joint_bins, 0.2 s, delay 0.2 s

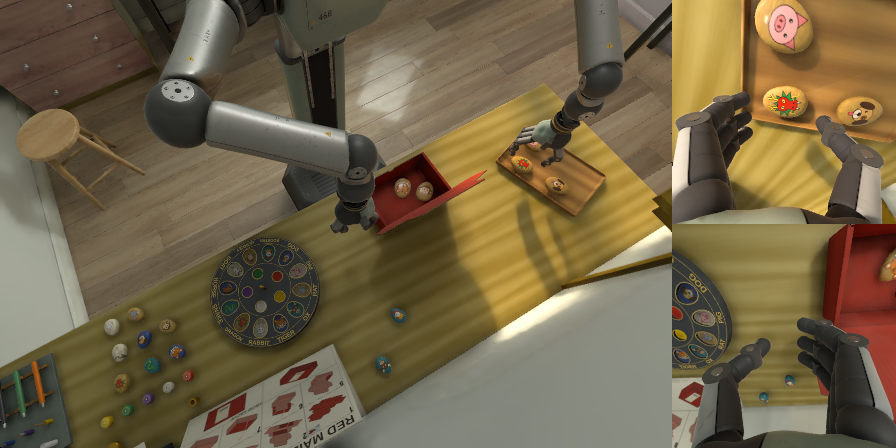R joints 104 36 -116 102 -71 8 64, 528 -201 170, 0 0 -100, -1 100 0, 31, tips 0 -25 145, 23 24 147, 0 23 147, -23 24 147. L joints 96 46 -125 76 -62 12 -35, 573 403 73, -2 0 -100, 91 41 -2, 75, tips 0 47 145, 23 -46 147, 0 -46 146, -23 -46 146. Torso joints 772. Base. Camera 774 -354 976, -31 13 -94, 48 88 -4

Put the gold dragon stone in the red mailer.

129 128 128 128 127 129 128 62 128 128 128 128 128 128 128 128 128 128 128 128 126 125 126 125 131 129 77 154 128 128 128 128 128 128 128 128 128 128 128 128 126 128 128 128
